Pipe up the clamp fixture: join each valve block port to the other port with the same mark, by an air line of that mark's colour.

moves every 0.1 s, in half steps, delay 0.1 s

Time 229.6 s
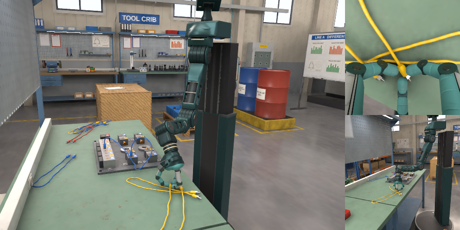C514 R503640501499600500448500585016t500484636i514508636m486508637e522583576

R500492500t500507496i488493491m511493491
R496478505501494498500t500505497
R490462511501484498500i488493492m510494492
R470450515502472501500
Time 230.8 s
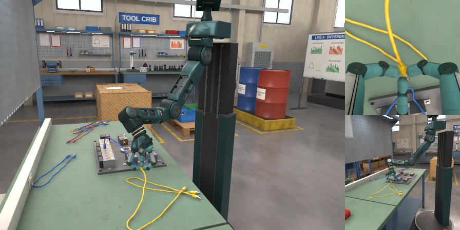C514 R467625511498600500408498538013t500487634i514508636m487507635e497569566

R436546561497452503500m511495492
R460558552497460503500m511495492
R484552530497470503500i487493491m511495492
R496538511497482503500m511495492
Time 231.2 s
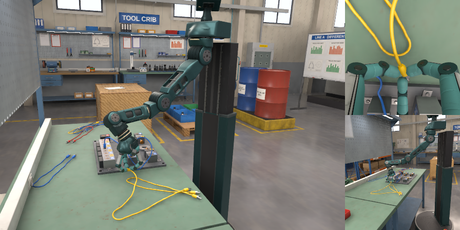C514 R453634523497600498400497506013t500487634i514508636m487507635e486560566

R501522503t500504498m511495492
R501510498m511495492
Rm511495492
Ri487493491m512495491
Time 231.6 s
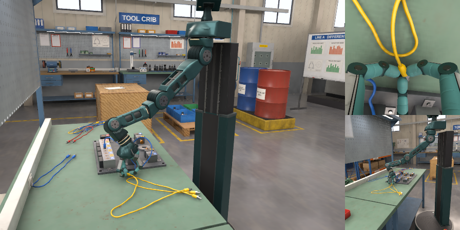C514 R452640524496600496400496498013t500487635i514508636m487507635e484558565

Ri487493491m512496491
Ri487493491m512496491
Rt500502499i493496496m506498496
Rt500499500i499500500m501500500
Ri501500500m499500500
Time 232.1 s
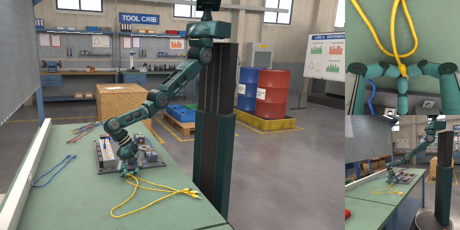C514 R452640524496600496400496498013t500487635i514508636m487507635e484558565

Rt500498500i501501500m498501500
Rt500498500i501501499m498501500
Rt500497500i502501499m497502500
hold
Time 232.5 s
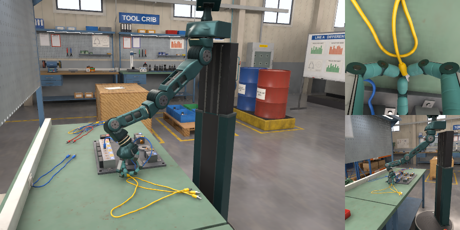C514 R452640524496600496400496498017t500485635i515509636m486508635e484558565

hold
hold
hold
R500492500501506503500
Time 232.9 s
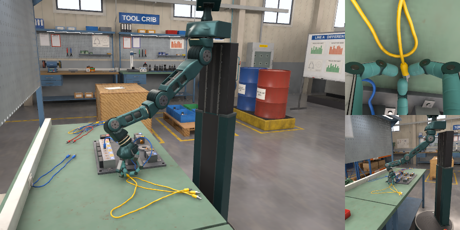C514 R452640524496600496400496498021t500482635i517510636m484509635e484558565

R500478500500518506500
R502470501498532512500t500498500
R504468501499542515500t500498501i500500501m499500501
R504472499499550516500t500498501
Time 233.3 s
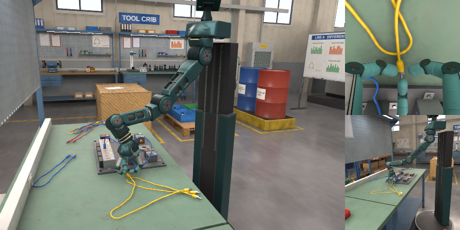C514 R452636524491600497401491511021t500482635i517510636m483510635e490566570

R503478499498552518500
R503482499498552518500
R503484499498552518500i501500500
R503488499498552518500
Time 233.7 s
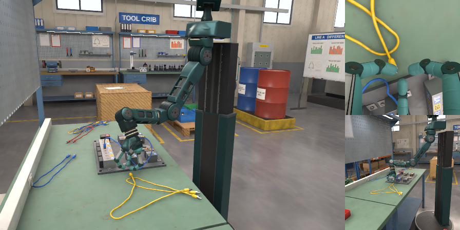C514 R452630524477597502414479547023t500480636i517510636m483510636e499575575

R504488499498552518500
R505488497496552518500
R506488496496552518500
R508490496496552518500
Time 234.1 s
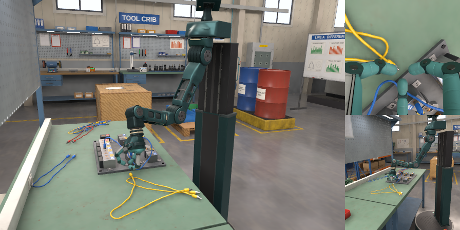C514 R453627524467594511443471577024t500480636i518510636m483510636e507580578

R509492497496552518500
R510496495496552518500
R513502492496552518500
R516508490496552518500
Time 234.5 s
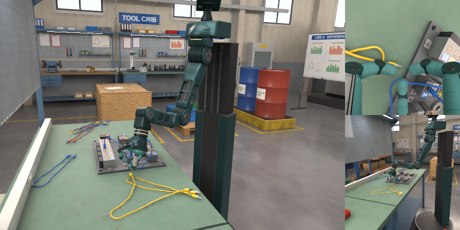C514 R454625524461589523482468593024t500480636i518510636m483510636e513582578

R518514489498552518500
R516520490499546516500
R511520493498536514500
R505514497497522509500
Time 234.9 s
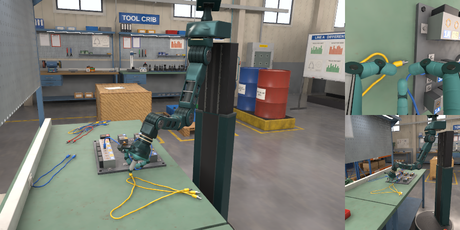C514 R458628522461585536522471593024t500480636i518510636m483510636e517582574

R503506499499510504500
hold
hold
R502468501500502500500
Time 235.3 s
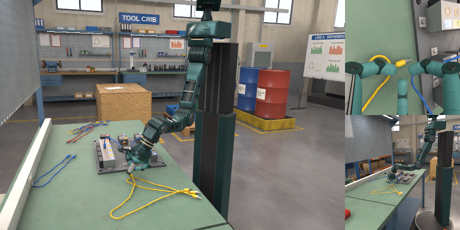C514 R459630521462584539533473590024t500480636i518510636m483510636e518581573

R506434502500506500500
R510404501500520500500
R515392501501534498500
R515404501501536498500
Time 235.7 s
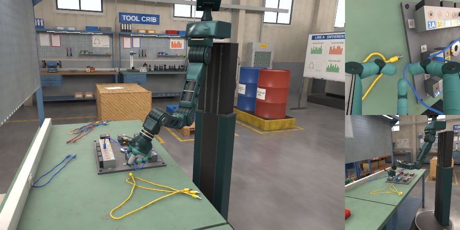C514 R460617522464584541539473588024t500480636i518510636m483510636e517580571

R511432499500532500500
R506464500502518501500
hold
hold
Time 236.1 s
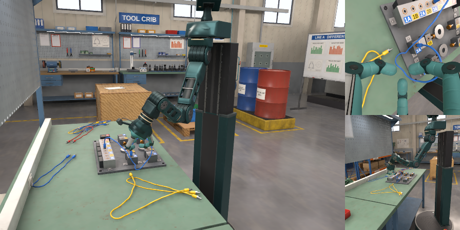C514 R463602522474584548557473578024t500480636i518510636m483510636e514575563

hold
hold
R500508500e498506499
R500522500e498520499
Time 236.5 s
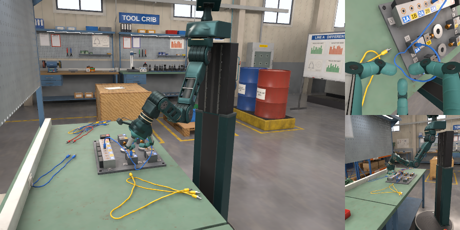C514 R463602522474584548557473578024t500480636i518510636m483510636e514574563

R500536500e500534500
R500546500e499542502
R500550500e499544502
R500548500e499542502
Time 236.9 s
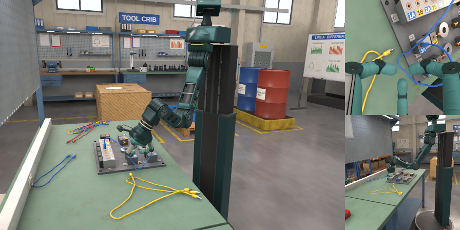C514 R463611522474584548557473578024t500480636i518510636m483510636e515581563

R500542500e500540500
R500538500e498540499
R500538500e498540499
R500538500e498540499
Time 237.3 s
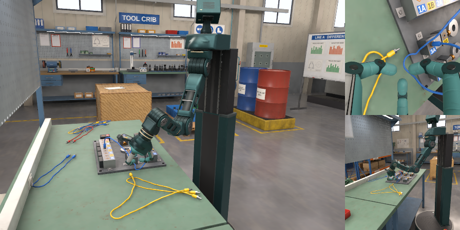C514 R463620522474584548557473578024t500480636i518510636m483510636e515590563

R500538500e498540499
R500538500e498540499
R500532500e499538497
R500520500e497528497
